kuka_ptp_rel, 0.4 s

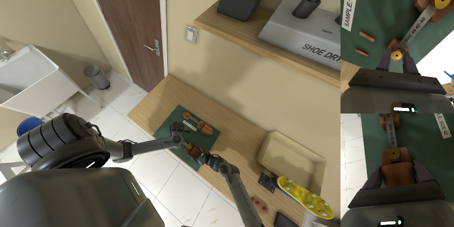R joints 43 24 -89 71 -37 6 -157, 388 11 29, -10 66 -74, 99 16 0, 81. L joints -3 2 -27 94 71 -91 80, 360 172 60, 0 0 -100, -82 -57 0, 34. Torso joints 594. Base. Camera 198 46 904, 26 32 -91, 77 -64 0

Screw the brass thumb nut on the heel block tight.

R: GRIP(71.0)
L: PTP_REL {A1 -0.04, A2 -0.08, A3 0.04, A4 -0.02, A5 0.08, A6 0.10, A7 0.12}
L: GRIP(17.4)
